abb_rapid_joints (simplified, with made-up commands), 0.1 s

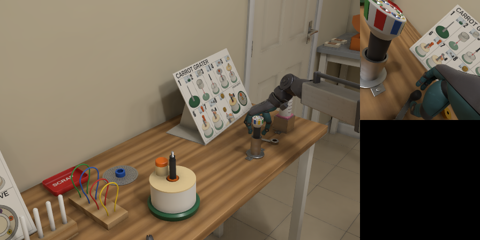R joints 29 84 235 32 -62 -59, 770 -296 917, 0 0 -100, 94 34 1, 36, tips 15 22 122, 24 73 123, 6 73 123, -9 31 79, -18 32 70. Torso joints 691. Base. Camera 131 945 1635, 57 -69 -44, -77 -63 -2
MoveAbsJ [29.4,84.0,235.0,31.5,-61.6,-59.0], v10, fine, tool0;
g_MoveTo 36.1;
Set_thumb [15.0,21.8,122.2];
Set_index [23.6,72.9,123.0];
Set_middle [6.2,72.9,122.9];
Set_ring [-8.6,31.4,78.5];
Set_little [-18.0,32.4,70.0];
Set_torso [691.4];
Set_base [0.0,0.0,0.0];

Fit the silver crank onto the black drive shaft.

MoveAbsJ [29.4,83.4,235.4,31.7,-61.1,-59.5], v60, fine, tool0;
g_MoveTo 30.9;
Set_thumb [15.0,23.5,122.1];
Set_index [23.6,71.1,123.0];
Set_middle [6.2,71.1,122.9];
Set_ring [-8.2,31.3,77.2];
Set_little [-17.9,32.6,70.6];
Set_base [-0.2,0.0,0.0];
